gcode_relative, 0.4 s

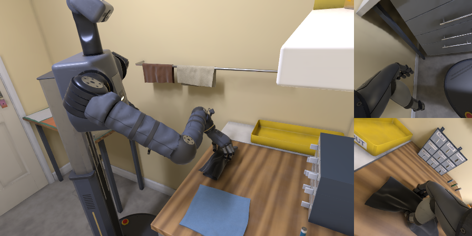R 536 -32 166, 0 0 -100, 83 -56 0, 44, tips 15 18 124, 21 77 125, 4 77 125, -12 83 122, -28 75 109. L 201 260 3, -26 0 -97, -97 0 26, 85, tips 15 3 125, 21 -97 125, 4 -96 125, -13 -97 122, -27 -95 107. Base. Camera 321 -833 768, 2 90 -44, 99 -6 -8

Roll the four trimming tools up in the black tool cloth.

T1 G91 G1 X-0.4 Y0.3 Z10.0 A0.0 B0.0 C0.0 S21.3
T1 M100 (thumb) -0.2 6.5 -1.5
T1 M100 (index) 0.0 -4.0 -0.8
T1 M100 (middle) 0.0 -3.1 -0.6
T1 M100 (ring) 0.0 -1.5 0.0
T1 M100 (little) 0.0 -3.1 0.0
T2 G91 G1 X0.0 Y0.0 Z0.0 A0.0 B0.0 C0.0 S84.1
